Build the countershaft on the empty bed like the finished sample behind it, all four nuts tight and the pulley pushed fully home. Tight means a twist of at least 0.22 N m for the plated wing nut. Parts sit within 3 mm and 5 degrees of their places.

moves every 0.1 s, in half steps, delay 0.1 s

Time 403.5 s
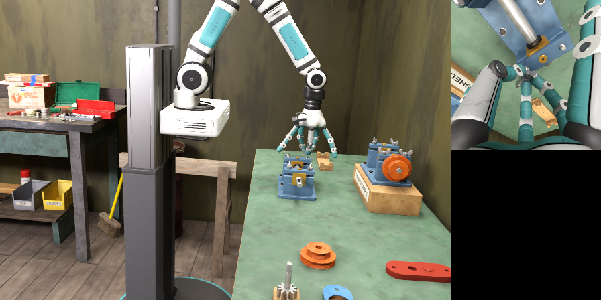C516 R576599608498600499512502599012t500486646i600467640m508512646r492511646l410471645e511459616

R497514499503500501500
R497512499
R499506498
hold
Rm496492496r503495498l501500500
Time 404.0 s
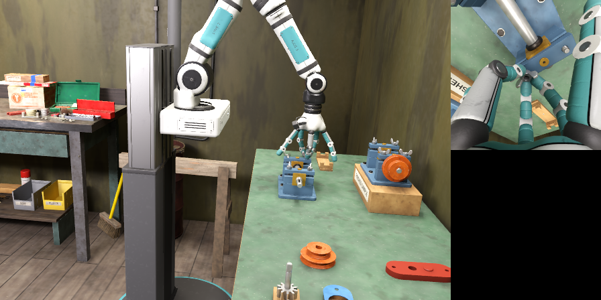C516 R577602608498600500512500599012t500486646i600467640m508512646r492511646l410471645e513460615

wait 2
Rt500504498m498496498r501497499
Rt500501500m499500500r500500499l499500500
Rt500499500m500501500
Rm501501500r499501500
Rt500499499r499501500
R497500499t500499500m501501500r499501500
Rt500495500i501500499m503504500r497504500l499500499
Rt500491500i506498495m505507499r495507500l488496493
Rt500490500i508498494m506508500r494508501l483495489
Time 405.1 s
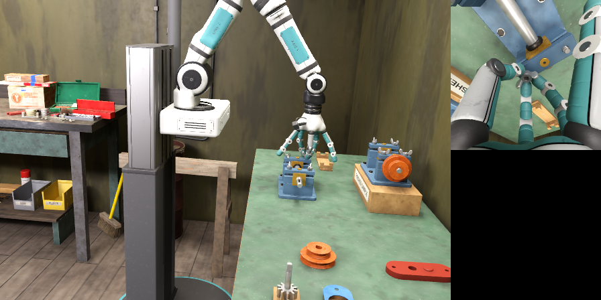C516 R577602608498600500512500599018t500483646i600467640m510514647r491514646l410471645e514460615

Ri509497492l485495490
Ri507498494l488496491
Rm501501500l492497494
Rl495498496
R497496499i504499496
